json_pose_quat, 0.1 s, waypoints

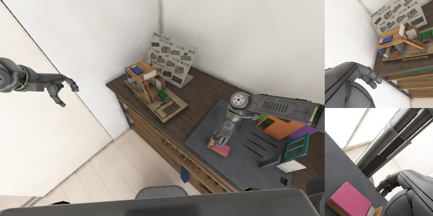R 343 -300 96, 1 1 -100, -80 60 0, 60, tips 12 3 105, 20 76 105, 5 76 105, -8 34 55, -18 32 50. L 433 310 333, 1 0 -100, -99 17 -1, 60, tips 13 -3 105, 20 -75 105, 5 -75 105, -8 -33 56, -18 -33 50. Base. Camera 120 -6 640, 62 -3 -79, -6 -100 0
{"right": {"position": [0.343, -0.300, 0.096], "rotation": [0.004, -0.446, 0.895, 0.002], "gripper": 0.060, "thumb": [0.012, 0.003, 0.105], "index": [0.020, 0.076, 0.105], "middle": [0.005, 0.076, 0.105], "ring": [-0.008, 0.034, 0.055], "little": [-0.018, 0.032, 0.050]}, "left": {"position": [0.433, 0.310, 0.333], "rotation": [0.004, -0.644, 0.765, -0.001], "gripper": 0.060, "thumb": [0.013, -0.003, 0.105], "index": [0.020, -0.075, 0.105], "middle": [0.005, -0.075, 0.105], "ring": [-0.008, -0.033, 0.056], "little": [-0.018, -0.033, 0.050]}, "base": [0.000, 0.000, 0.000]}

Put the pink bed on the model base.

{"right": {"position": [0.346, -0.300, 0.095], "rotation": [-0.002, -0.446, 0.895, 0.001], "middle": [0.005, 0.075, 0.105], "little": [-0.018, 0.033, 0.049]}, "left": {"position": [0.437, 0.310, 0.331], "rotation": [0.001, -0.644, 0.765, 0.001], "gripper": 0.059, "middle": [0.005, -0.075, 0.106], "little": [-0.018, -0.032, 0.050]}, "base": [-0.014, -0.004, 0.000]}
